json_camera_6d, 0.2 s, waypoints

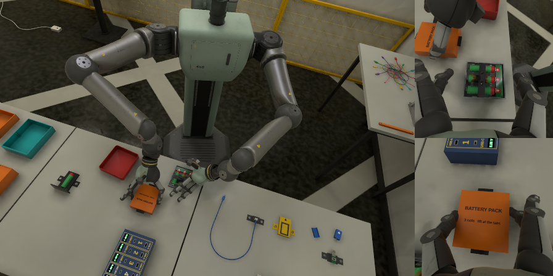R -250 244 946, -18 95 25, -98 -18 -1, 88, tips 0 -55 145, 23 84 143, 0 51 146, -23 79 145. L -101 153 981, -75 16 64, 31 -78 54, 114, tips 0 67 145, 23 -103 129, 0 -65 146, -23 -102 129. Base. Camera 969, 11 -56 -82
{"right": {"position": [-0.250, 0.244, 0.946], "rotation": [-0.030, 0.249, -0.968, -0.984, -0.177, -0.015], "gripper": 0.088, "thumb": [0.000, -0.055, 0.145], "index": [0.023, 0.084, 0.143], "middle": [0.000, 0.051, 0.146], "ring": [-0.023, 0.079, 0.145]}, "left": {"position": [-0.101, 0.153, 0.981], "rotation": [-0.588, -0.605, -0.537, 0.305, -0.781, 0.545], "gripper": 0.114, "thumb": [0.000, 0.067, 0.145], "index": [0.023, -0.103, 0.129], "middle": [0.000, -0.065, 0.146], "ring": [-0.023, -0.102, 0.129]}, "base": [0.000, 0.000, 0.000]}

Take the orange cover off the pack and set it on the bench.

{"right": {"position": [-0.250, 0.244, 0.947], "rotation": [-0.026, 0.249, -0.968, -0.987, -0.163, -0.015], "gripper": 0.075, "thumb": [0.000, -0.053, 0.145], "index": [0.023, 0.085, 0.143], "middle": [0.000, 0.048, 0.146], "ring": [-0.023, 0.078, 0.145]}, "left": {"position": [-0.101, 0.155, 0.982], "rotation": [-0.588, -0.604, -0.538, 0.305, -0.782, 0.544], "gripper": 0.101, "thumb": [0.000, 0.059, 0.145], "index": [0.023, -0.103, 0.129], "middle": [0.000, -0.057, 0.146], "ring": [-0.023, -0.102, 0.130]}, "base": [0.000, 0.000, 0.000]}
